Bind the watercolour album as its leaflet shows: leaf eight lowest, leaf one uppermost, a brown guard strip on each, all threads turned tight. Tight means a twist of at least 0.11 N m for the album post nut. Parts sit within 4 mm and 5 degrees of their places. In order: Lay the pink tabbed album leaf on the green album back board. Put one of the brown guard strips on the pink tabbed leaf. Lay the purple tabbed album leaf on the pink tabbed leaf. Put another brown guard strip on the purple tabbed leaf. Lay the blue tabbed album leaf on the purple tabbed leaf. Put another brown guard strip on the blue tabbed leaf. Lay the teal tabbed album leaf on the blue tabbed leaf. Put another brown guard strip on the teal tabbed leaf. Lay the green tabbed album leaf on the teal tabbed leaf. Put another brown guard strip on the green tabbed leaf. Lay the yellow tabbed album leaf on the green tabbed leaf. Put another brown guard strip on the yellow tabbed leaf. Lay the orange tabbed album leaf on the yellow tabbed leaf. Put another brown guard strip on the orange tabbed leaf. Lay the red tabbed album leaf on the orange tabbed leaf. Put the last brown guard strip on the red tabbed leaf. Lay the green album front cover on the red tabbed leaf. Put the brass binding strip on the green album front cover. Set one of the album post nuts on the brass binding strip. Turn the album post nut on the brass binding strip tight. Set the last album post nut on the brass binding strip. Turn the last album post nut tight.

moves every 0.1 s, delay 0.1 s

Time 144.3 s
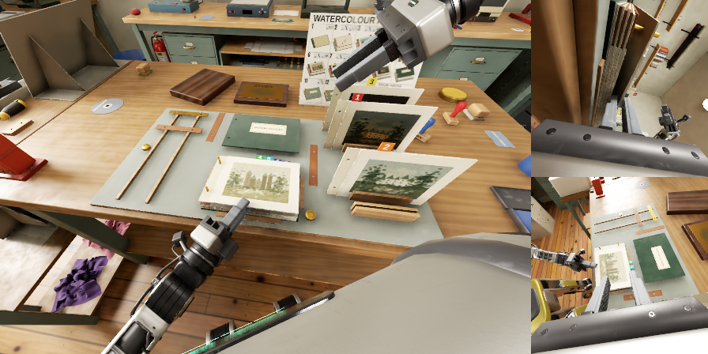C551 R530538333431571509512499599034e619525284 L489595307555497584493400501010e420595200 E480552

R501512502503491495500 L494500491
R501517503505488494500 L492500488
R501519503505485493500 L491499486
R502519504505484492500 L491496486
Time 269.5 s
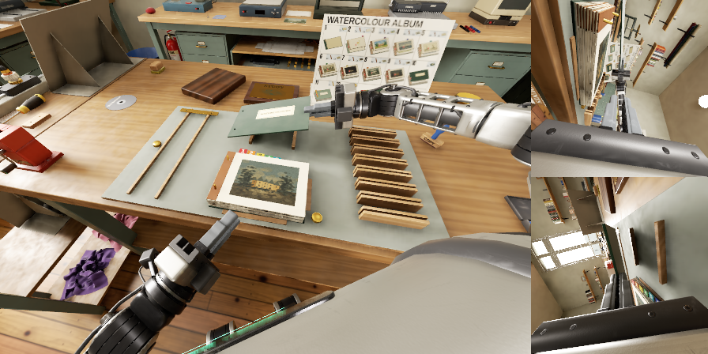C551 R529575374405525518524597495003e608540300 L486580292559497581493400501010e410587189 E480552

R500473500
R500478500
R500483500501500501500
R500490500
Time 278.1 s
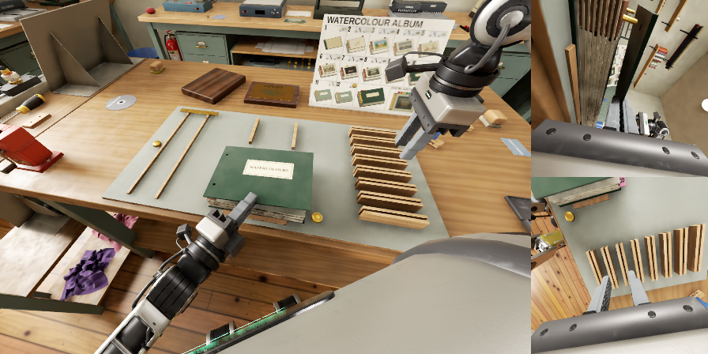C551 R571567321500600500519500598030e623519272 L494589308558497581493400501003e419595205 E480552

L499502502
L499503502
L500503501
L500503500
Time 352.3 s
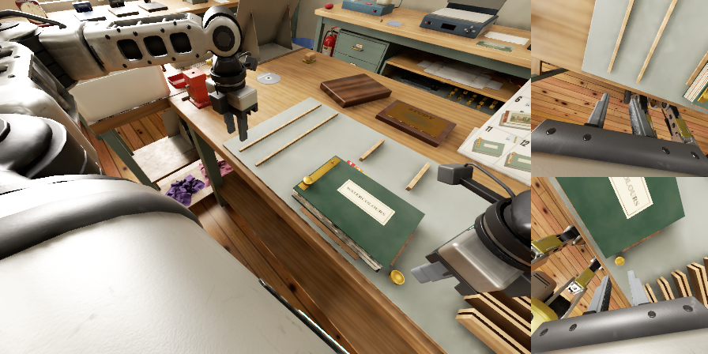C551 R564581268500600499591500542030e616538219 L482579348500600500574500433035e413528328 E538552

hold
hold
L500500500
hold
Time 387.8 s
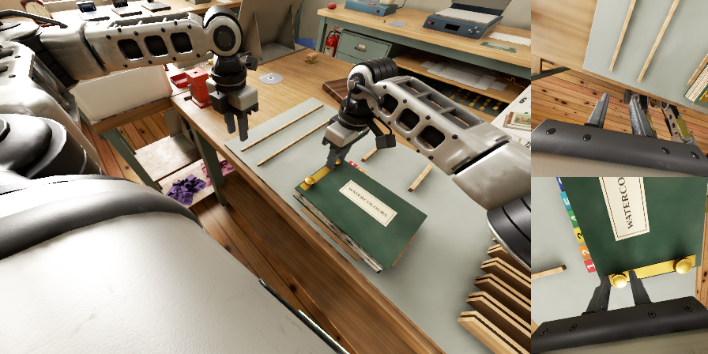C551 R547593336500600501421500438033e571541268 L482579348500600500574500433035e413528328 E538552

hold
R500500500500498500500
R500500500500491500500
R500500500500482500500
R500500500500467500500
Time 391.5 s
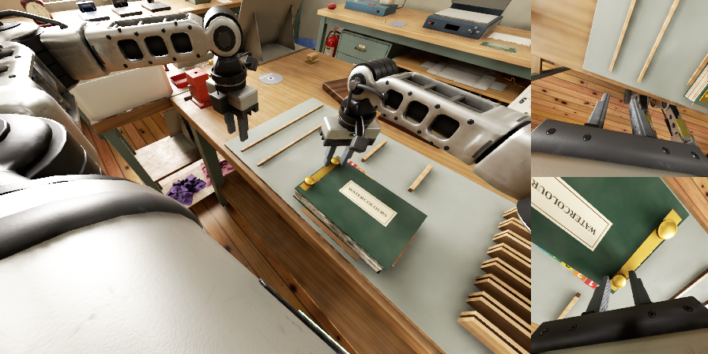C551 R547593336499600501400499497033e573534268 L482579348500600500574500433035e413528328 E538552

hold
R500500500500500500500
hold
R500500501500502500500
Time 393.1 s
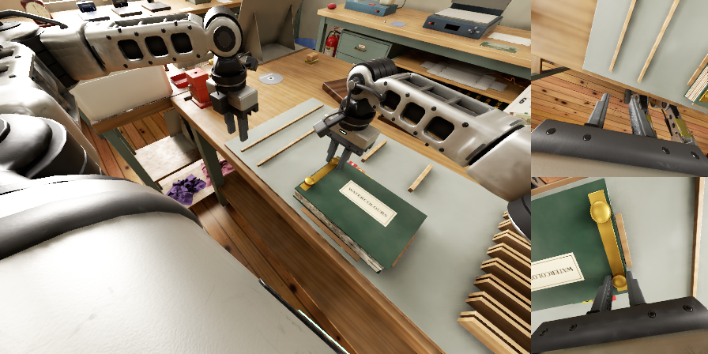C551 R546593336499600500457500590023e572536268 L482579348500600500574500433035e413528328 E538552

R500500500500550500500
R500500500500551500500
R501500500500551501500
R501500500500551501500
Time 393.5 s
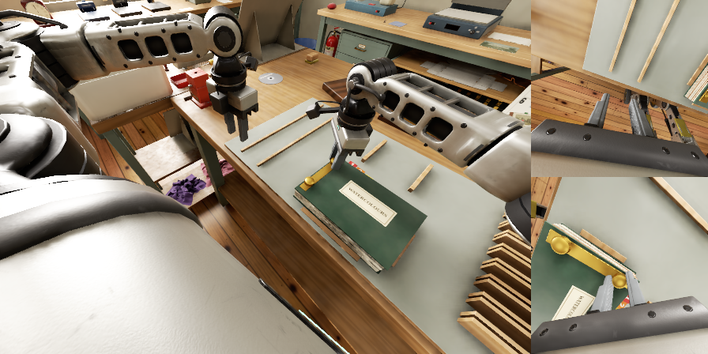C551 R546593336499600500532500595023e573536268 L482579348500600500574500433035e413528328 E538552

R501500500500551500500
R500500500500550500500
R500500500500550500500
R500500500500548500500
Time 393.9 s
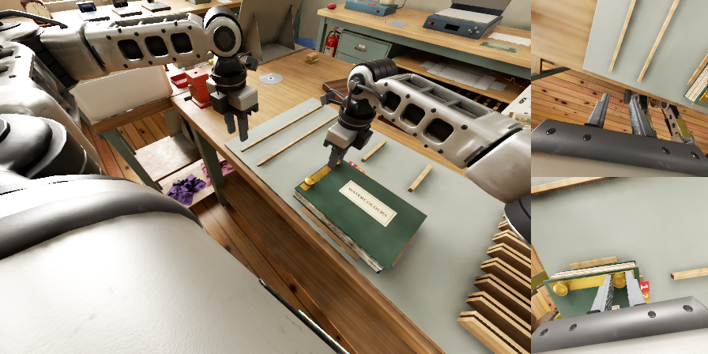C551 R547593336500600501589500546022e572537268 L482579348500600500574500433035e413528328 E538552

R500500500500536500500
R500500500500523500500
R500500500500518501500
R500500500500517501500
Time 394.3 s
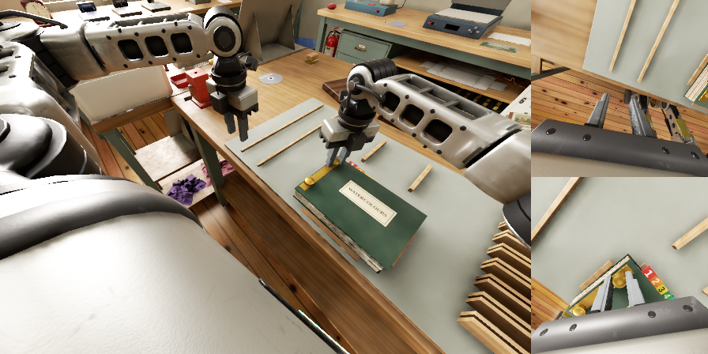C551 R547593336500600501599500514022e572537268 L482579348500600500574500433035e413528328 E538552

R500500500500516500500
R500500500499520500500
R500500500499533501500
R500500500500540501500
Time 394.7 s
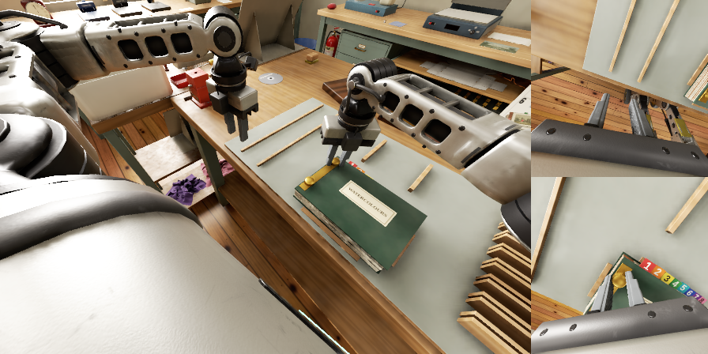C551 R547593336500600500595500470022e572537268 L482579348500600500574500433035e413528328 E538552

R500500500500529500500
R500500500500515500500
R500500500500509501500
R500500500500508501500
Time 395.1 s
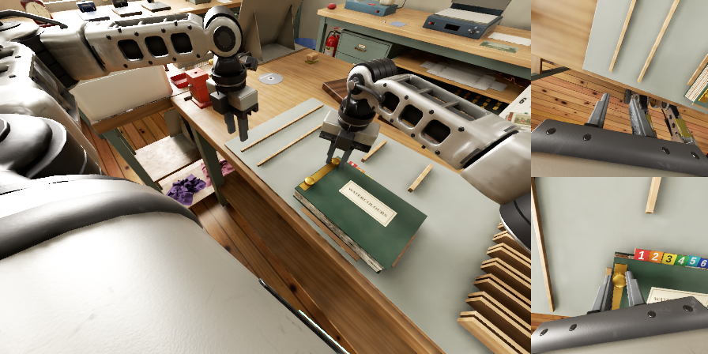C551 R547593336500600500586500449022e572538268 L482579348500600500574500433035e413528328 E538552

R500500500500507500500
R500500500500507500500
R500500500500508500500
R500500500500508500500
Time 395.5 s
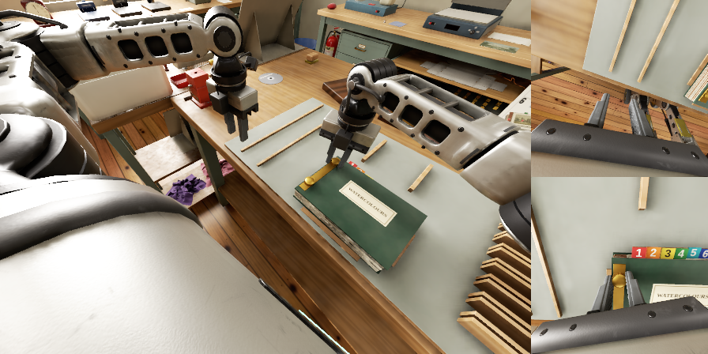C551 R547593336500600500579500439022e572538268 L482579348500600500574500433035e413528328 E538552

R500500500500507500500
R500500500500507501500e500505499
R500500500500507501500
R500500500500509500500
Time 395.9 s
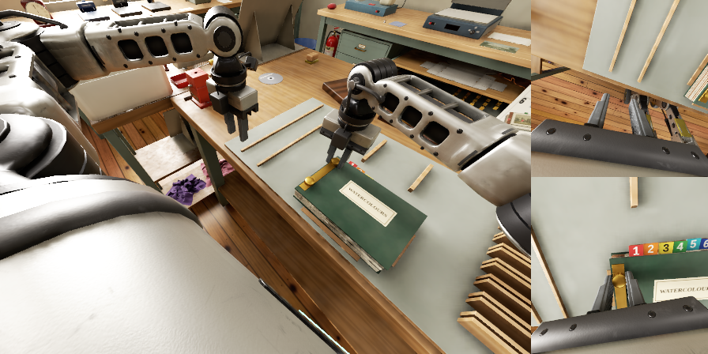C551 R547593336500600500572500431022e572539268 L482579348500600500574500433035e413528328 E538552

R500500500500515500500
R500500500500519500500
R500500500500515500500
R500500500500510500500
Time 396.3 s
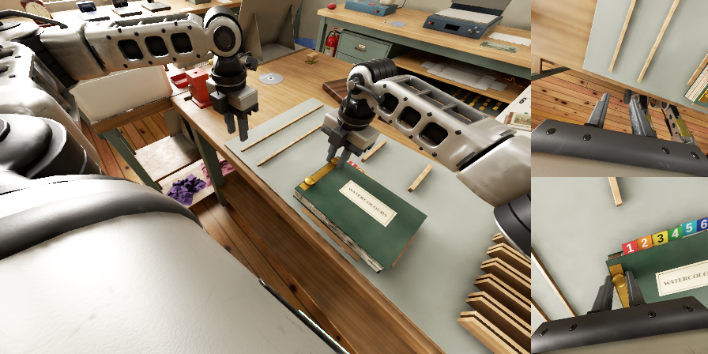C551 R547593336500600500554500416022e572539268 L482579348500600500574500433035e413528328 E538552

R500500500500508500500
R500500500500499500500
hold
hold
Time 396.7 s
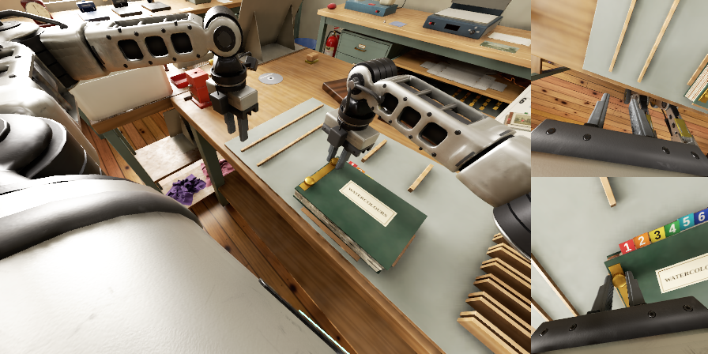C551 R547593336500600500553500415022e572539268 L482579348500600500574500433035e413528328 E538552

hold
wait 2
R500500500500501500500
R500500500500508500500
R500500500500515500500
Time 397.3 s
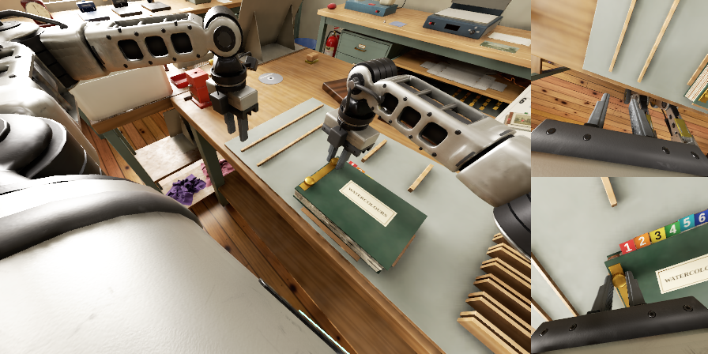C551 R547593336500600500548500413022e572539268 L482579348500600500574500433035e413528328 E538552

R500500500500520500500
R500500500500522500500
R500500500500523500500
R500500500500523500500
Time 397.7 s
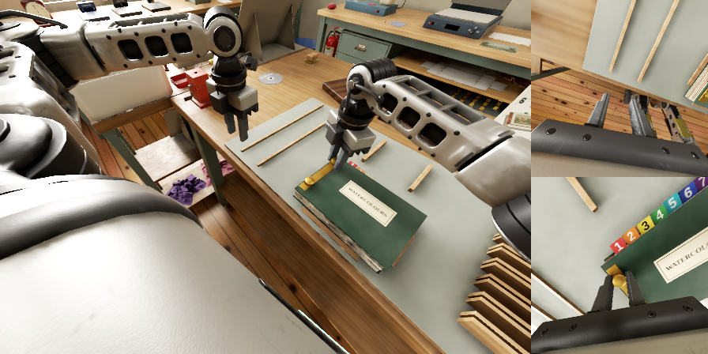C551 R547593336500600500514500401022e571540268 L482579348500600500574500433035e413528328 E538552

R500500500500523500500
R500500500500523500500
R500500500500523500500
R500500500500522500500
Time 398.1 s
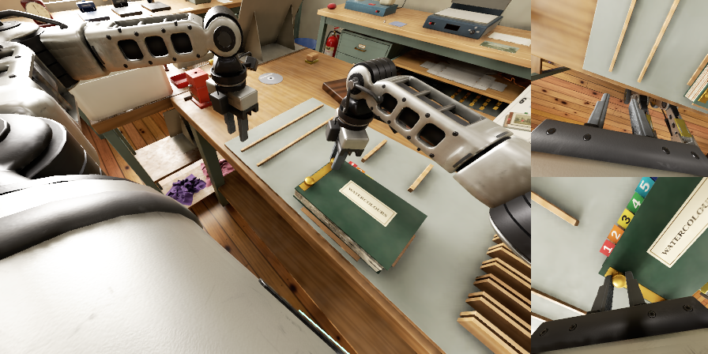C551 R547593336500600500484500401022e571540268 L482579348500600500574500433035e413528328 E538552

R500500500500500500500
hold
hold
hold
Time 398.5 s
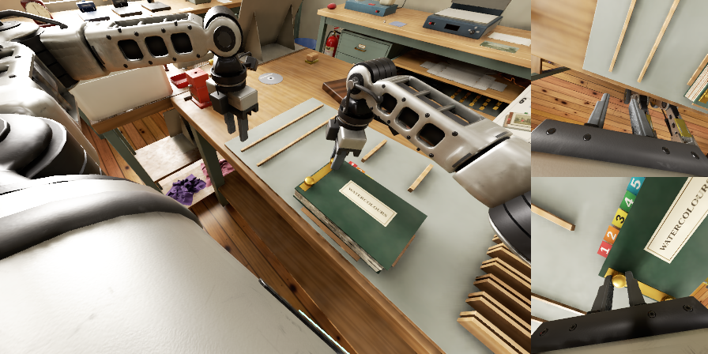C551 R547593336500600500483500401022e571540268 L482579348500600500574500433035e413528328 E538552

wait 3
R500500500500500500500
R500500500500507500500
R500500500500515500500
R500500500500518500500
R500500500500518500500
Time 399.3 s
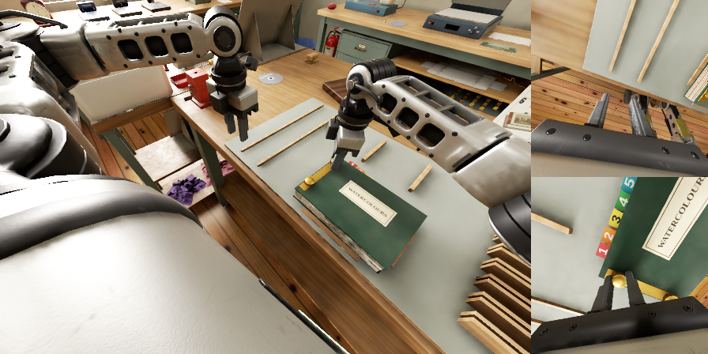C551 R547593336500600500467500406022e571540268 L482579348500600500574500433035e413528328 E538552

R500500500500512500500
hold
hold
R500500500500503500512
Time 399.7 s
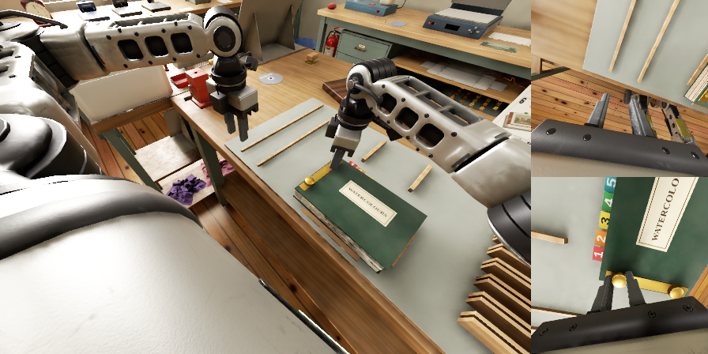C551 R547593336500600500459500409023e571540268 L482579348500600500574500433035e413528328 E538552

hold
hold
hold
R500498500
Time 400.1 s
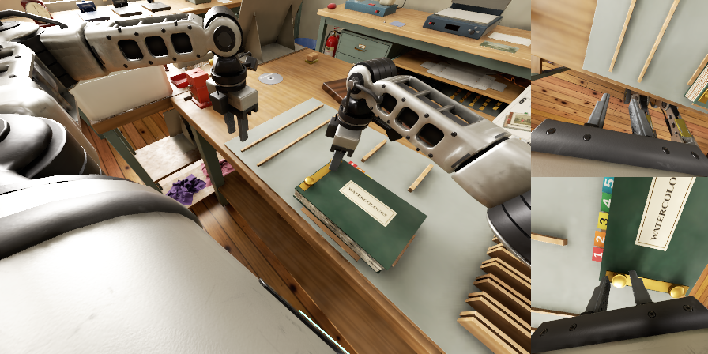C551 R547593336500600500457500410035e571540268 L482579348500600500574500433035e413528328 E538552

R500488500
R501475499
R507466492
R514463484
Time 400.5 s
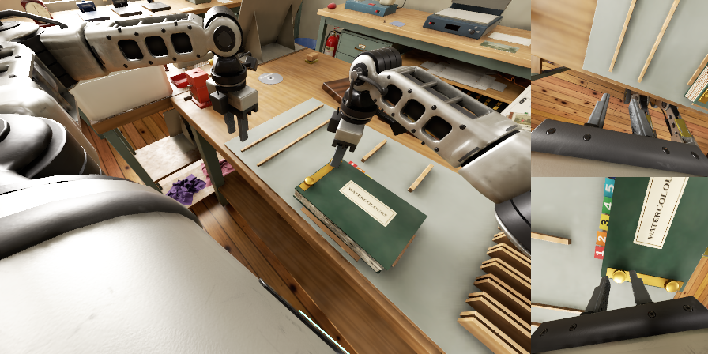C551 R548584334500600500457500410035e574536268 L482579348500600500574500433035e413528328 E538552

R520465477
R522470474
R521475476e531482481
R518480479e526477484
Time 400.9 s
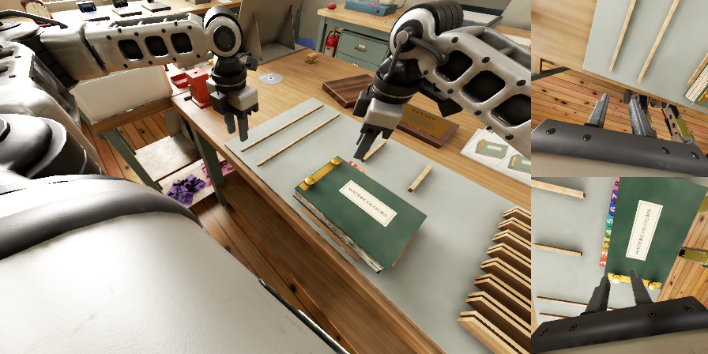C551 R556571325500600500457500410035e588530261 L482579348500600500574500433035e413528328 E538552

R514484484e518483486
R509489489e511487491
R505494494
hold
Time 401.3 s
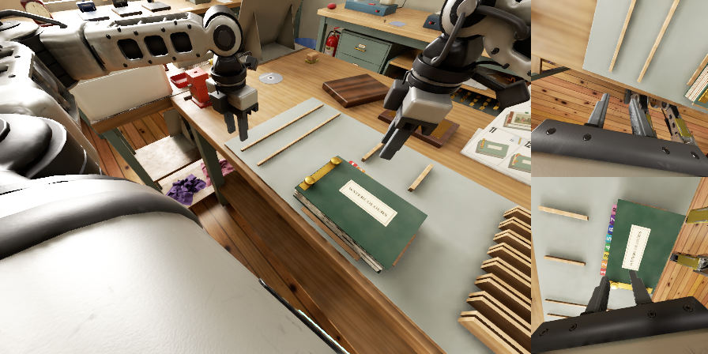C551 R561565319500600500457500410035e594524256 L482579348500600500574500433035e413528328 E538552

hold
hold
hold
hold
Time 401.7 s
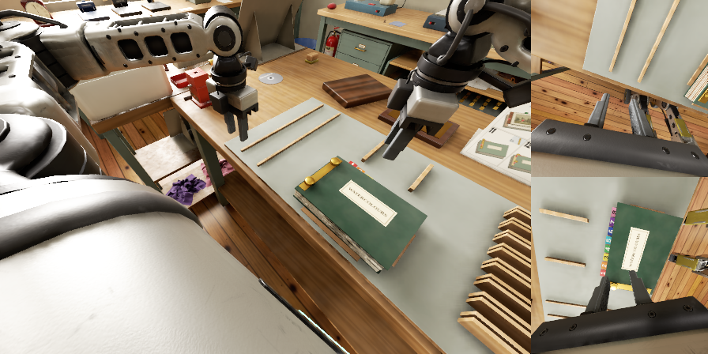C551 R561564319500600500457500410035e594524256 L482579348500600500574500433035e413528328 E538552

hold
hold
hold
hold
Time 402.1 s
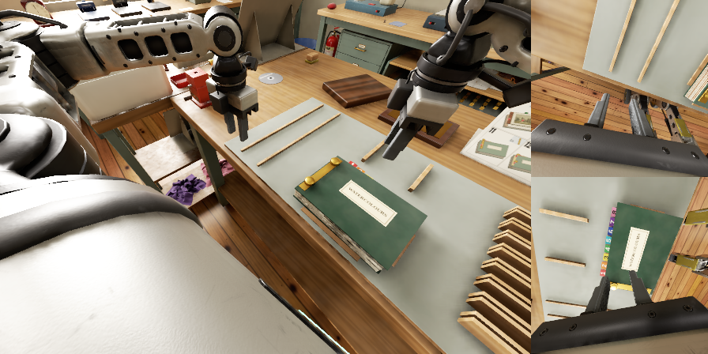C551 R561564319500600500457500410035e594524256 L482579348500600500574500433035e413528328 E538552

done
